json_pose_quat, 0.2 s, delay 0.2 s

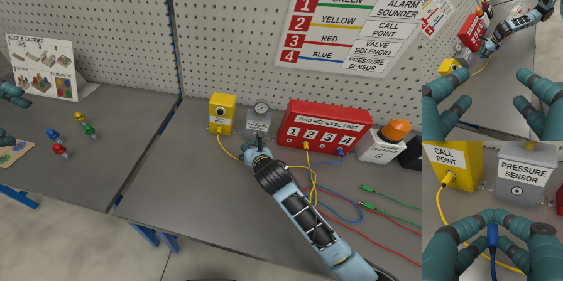R 546 -143 949, 85 4 -53, 7 -100 4, 0, tips 19 -3 130, 19 7 131, -19 12 131, -19 -12 131. L 340 308 1280, 18 -87 -46, -93 0 -36, 51, tips 19 33 131, 19 -33 131, -19 -33 131, -19 33 131. Base. Head 0 48. Camera 131 1 1456, 67 0 -74, 0 -100 0
{"right": {"position": [0.546, -0.143, 0.949], "rotation": [0.000, -0.872, -0.040, -0.487], "gripper": 0.000, "thumb": [0.019, -0.003, 0.130], "index": [0.019, 0.007, 0.131], "middle": [-0.019, 0.012, 0.131], "ring": [-0.019, -0.012, 0.131]}, "left": {"position": [0.340, 0.308, 1.280], "rotation": [0.235, 0.537, -0.666, 0.461], "gripper": 0.051, "thumb": [0.019, 0.033, 0.131], "index": [0.019, -0.033, 0.131], "middle": [-0.019, -0.033, 0.131], "ring": [-0.019, 0.033, 0.131]}, "base": [0.000, 0.000, 0.000], "head": [-0.001, 0.838]}

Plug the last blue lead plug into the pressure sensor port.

{"right": {"position": [0.574, -0.163, 0.935], "rotation": [-0.065, -0.828, 0.095, -0.548], "thumb": [0.019, 0.018, 0.117], "index": [0.019, -0.024, 0.109], "middle": [-0.019, -0.020, 0.111], "ring": [-0.019, 0.021, 0.110]}, "left": {"position": [0.340, 0.308, 1.279], "thumb": [0.019, 0.034, 0.131], "index": [0.019, -0.034, 0.131], "middle": [-0.019, -0.034, 0.131], "ring": [-0.019, 0.034, 0.131]}}
